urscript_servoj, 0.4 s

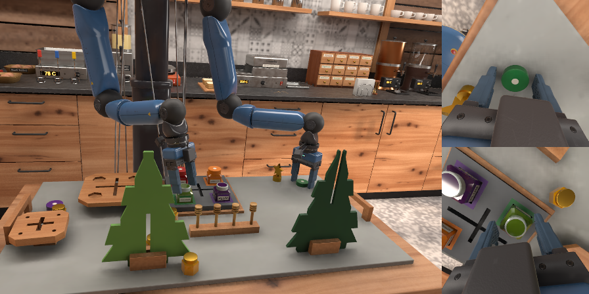R joints -38 11 93 2 -90 -7, 454 81 85, 17 17 -97, 70 -71 0, 62. L joints 51 8 88 0 -96 69, 339 531 28, 0 0 -100, 87 50 0, 62. Torso joints 725. Base. Camera 1350 -46 541, -91 23 -34, 22 97 8
servoj([-0.6571, 0.1946, 1.6227, 0.0289, -1.5725, -0.1160]) # right
rq_move(87) # right
servoj([0.8849, 0.1437, 1.5310, 0.0008, -1.6749, 1.2111]) # left
rq_move(86) # left
set_torso([0.725])
set_base([0.000, 0.000, 0.0000])

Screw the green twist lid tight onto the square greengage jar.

servoj([0.8845, 0.1448, 1.5309, 0.0006, -1.6762, 1.2126]) # left
rq_move(227) # left
